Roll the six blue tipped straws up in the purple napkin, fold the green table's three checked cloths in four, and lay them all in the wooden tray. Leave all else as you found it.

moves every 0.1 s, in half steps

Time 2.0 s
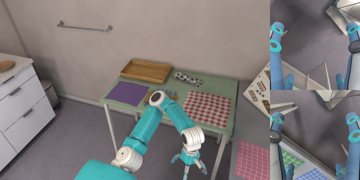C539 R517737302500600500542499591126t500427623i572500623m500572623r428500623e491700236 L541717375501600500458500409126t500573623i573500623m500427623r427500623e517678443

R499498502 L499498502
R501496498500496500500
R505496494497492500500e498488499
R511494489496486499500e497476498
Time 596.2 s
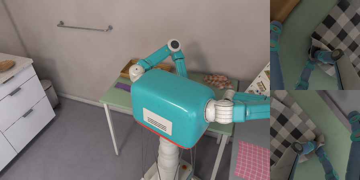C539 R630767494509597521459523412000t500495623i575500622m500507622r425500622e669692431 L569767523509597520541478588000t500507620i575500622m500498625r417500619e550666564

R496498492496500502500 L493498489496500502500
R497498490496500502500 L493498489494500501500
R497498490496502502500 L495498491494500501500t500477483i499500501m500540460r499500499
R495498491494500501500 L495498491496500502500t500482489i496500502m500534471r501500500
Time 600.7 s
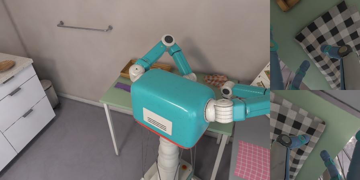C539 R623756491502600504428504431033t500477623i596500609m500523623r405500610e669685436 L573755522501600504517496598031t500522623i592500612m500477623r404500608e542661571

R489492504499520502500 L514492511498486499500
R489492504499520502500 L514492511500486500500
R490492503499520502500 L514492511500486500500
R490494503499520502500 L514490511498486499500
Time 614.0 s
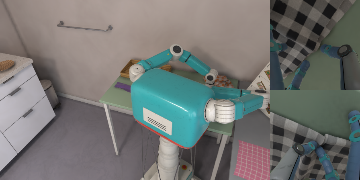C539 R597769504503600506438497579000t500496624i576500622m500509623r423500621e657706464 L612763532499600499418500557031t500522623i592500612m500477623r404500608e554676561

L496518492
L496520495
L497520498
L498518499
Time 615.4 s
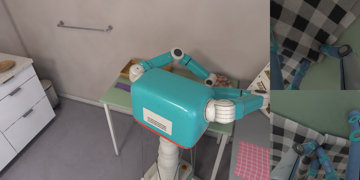C539 R597769504503600506438497579000t500496624i576500622m500509623r423500621e657706464 L611771531499600499418500557031t500522623i592500612m500477623r404500608e555681560

L500504497
R500498497 L498502499
L498502499m500499501
L498504499
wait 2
L497502500t500501500
Lm500498502
hold
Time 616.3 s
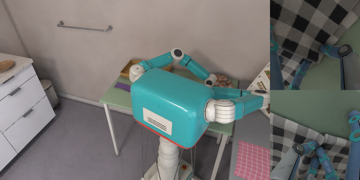C539 R597769504503600506438497579000t500496624i576500622m500509623r423500621e657706464 L611771530499600499418500557030t500522623i592500612m500478623r404500608e555682560

hold
Lt500495500m500504501
Lm500505500
Lt500495500m500505500
Lt500495500m500505500
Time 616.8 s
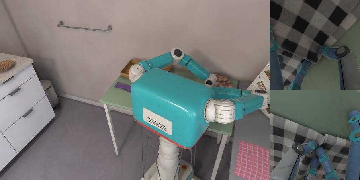C539 R597769504503600506438497579000t500496624i576500622m500509623r423500621e657706464 L611771530500600499418501558022t500518623i592500612m500483623r404500608e555682560

Lt500495500m500504500
Lt500495500m500504500
Lt500495500m500504501
Lt500495500m500504501
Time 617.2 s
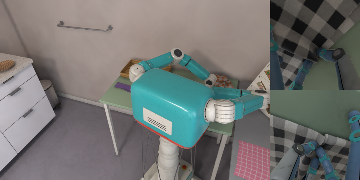C539 R597769504503600506438497579000t500496624i576500622m500509623r423500621e657706464 L611771530500600499418500557012t500513623i592500612m500487622r404500608e555682560

L497504498t500495500m500504501
Lt500495500m500505500
L496504499t500494500m500500501
L496502499t500496499m500501500
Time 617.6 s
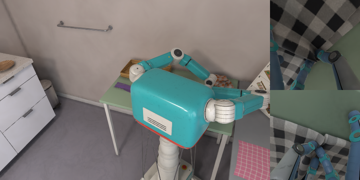C539 R597769504503600506438497579000t500496624i576500622m500509623r423500621e657706464 L611771530500600499418500557004t500508624i592500612m500490624r404500608e555682560

Lt500485491i503500498m500520488r501500501
L498504499t500474479i501500500m500536470r503500503
Lt500468470i497500502m500542455r505500504
Lt500469471i494500505m500541456r505500504
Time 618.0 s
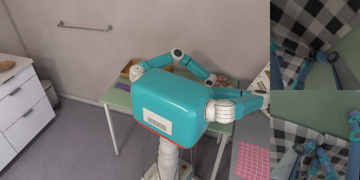C539 R597769504503600506438497579000t500496624i576500622m500509623r423500621e657706464 L611771530499600499418500557000t500506623i592500612m500493622r406500610e555682560

Li494500504m500540457r505500504
Li497500502r505500504
Li498500501r506500504
Li496500503r506500504
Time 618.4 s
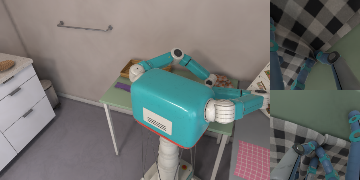C539 R597769504503600506438497579000t500496624i576500622m500509623r423500621e657706464 L611771530499600499418500557000t500506623i586500617m500493622r412500615e555682560

Li495500503r506500504
Li497500502r506500503
Lr506500503
Lr506500503
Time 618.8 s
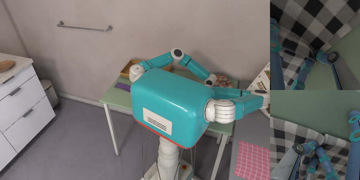C539 R597769504503600506438497579000t500496624i576500622m500509623r423500621e657706464 L611771530499600499418500557000t500506623i582500619m500493622r420500619e555682560

Lr505500502
hold
L498504499r502500501
hold
L498502499
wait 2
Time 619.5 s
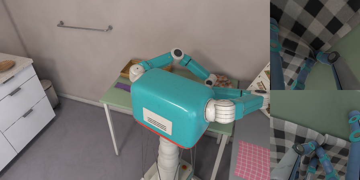C539 R597769504503600506438497579000t500496624i576500622m500509623r423500621e657706464 L611771530499600499418500557000t500506623i582500619m500493622r425500622e555682560

R498494499 L498498499
R498490499501498498500 L498494499497500500500
R500486500501496498500 L497486500496500502500
R500482500501496498500 L497480500
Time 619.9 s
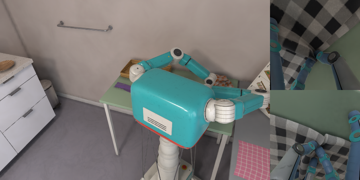C539 R597767504503600507437497578000t500496624i576500622m500509623r423500621e657705464 L611770530498600497418500557000t500506623i582500619m500493622r425500622e555682560

R498480499501496498500 L497476500497500500500
R498478499501494498500 L497472500496500502500
R500478500501494498500 L497472500496500502500
R500478500504494498500 L497472500496500502500
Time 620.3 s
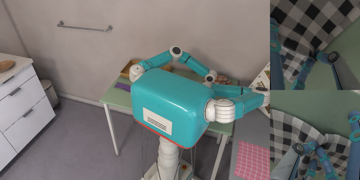C539 R597762504504600508434497575000t500496624i576500622m500509623r423500621e658702465 L611764531497600494418501557000t500506623i582500619m500493622r425500622e554679562

R498478499504494498500 L497472500496500502500
R498478499501494498500 L497472500496500502500
R500480500501496498500 L497476500496500502500
R500482500501496498500 L497478500
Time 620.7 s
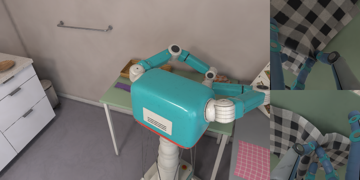C539 R597758505505599510431496572000t500496624i576500622m500509623r423500621e658699465 L610759531496600491418501557000t500506623i582500619m500493622r425500622e552677564

R500486497501496498500 L498482499497500500500
R498488499 L498486499
R500492500
hold
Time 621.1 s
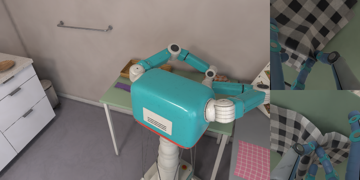C539 R597757505506599511430496571000t500496624i576500622m500509623r423500621e658698466 L610757531495599490418502557000t500506623i582500619m500493622r425500622e552676565

hold
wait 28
R498496499 L498496499
R497492498500498500500 L497492500500498500500
R496486499500496500500 L496486499e498484499
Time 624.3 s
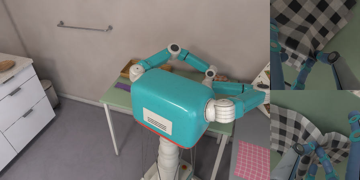C539 R597756504505599511429496570000t500496624i576500622m500509623r423500621e658697466 L610756531495599490418502557000t500506623i582500619m500493622r425500622e551676565

R496480499500496500500 L493480499500496500500
R497476498500494500500 L490474500500494500500
R494472498500494500500 L487470500500494500500
R494468498500494500500 L487468500500494500500
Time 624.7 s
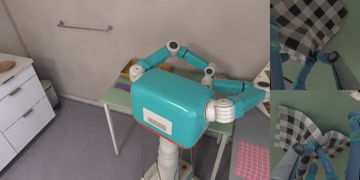C539 R596751504505599511426496567000t500496624i576500622m500509623r423500621e658694466 L608751531496599490415502553000t500506623i582500619m500493622r425500622e550671566

R494468498500492500500 L487468500500492500500
R494468498500492500500 L487468500500492500500
R493468499500492500500 L487468500500492500500
R494468498500492500500 L486468502500492500500
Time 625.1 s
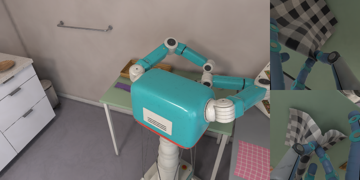C539 R595744504504599511422496562000t500496624i576500622m500509623r423500621e658690467 L605745532497599490412502548000t500506623i582500619m500493622r425500622e547666568

R494468498500492500500 L486466502500494500500
R494468498500494500500 L487468500499494502500
R493472499502492501500 L484472501500492503500
R493476499502490501500 L483476499502490501500
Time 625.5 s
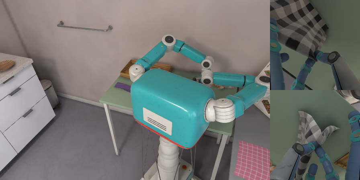C539 R594739504503599512419496558000t500496624i576500622m500509623r423500621e658686468 L603739532496599490410501544000t500506623i582500619m500493622r425500622e544662570

R491480498500490500500 L481480498500490500500e485478506
R490484497500490500500 L480484500500490500500e482476507
R488486499500490500500 L479486501500490500500
R490486500500488500500 L479486501500488500500
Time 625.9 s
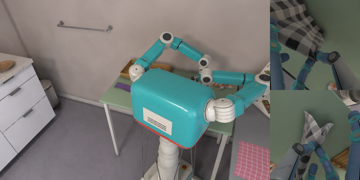C539 R592735504502599512414496551000t500496624i576500622m500509623r423500621e657684469 L598736533497599490407501536000t500506623i582500619m500493622r425500622e540657571

R490484500500488500500 L477484500500488500500
R488484499500490500500 L477484500500488500500
R488486499500490500500 L479484501500488500500
R490486500500488500500 L479486501500490500500
